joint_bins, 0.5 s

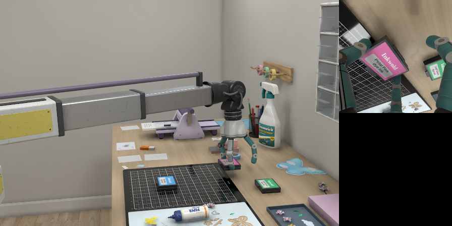R joints 68 223 223 -4 -90 83, 371 -827 53, -7 -3 -100, -87 -49 7, 95, tips 0 -54 147, 55 32 147, -41 27 148. Torso joints 569. Camera -968 -439 548, 97 -12 -22, -13 -99 -3

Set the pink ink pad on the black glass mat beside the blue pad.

127 89 89 127 127 131 144 128 128 128 128 128 128 128 128 128 128
